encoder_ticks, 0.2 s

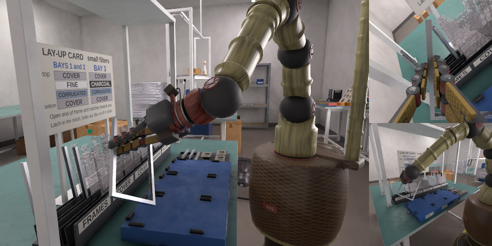R joints -13 22 27 82 -81 62 -20, 765 -83 1002, 45 -79 -42, -83 -19 -52, 8. Torso joints 107. Base. Camera 1003 461 1152, -63 -76 -17, -77 64 -2
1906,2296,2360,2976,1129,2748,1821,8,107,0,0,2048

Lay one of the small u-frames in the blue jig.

1909,2226,2365,3016,1247,2707,1920,6,107,0,0,2048
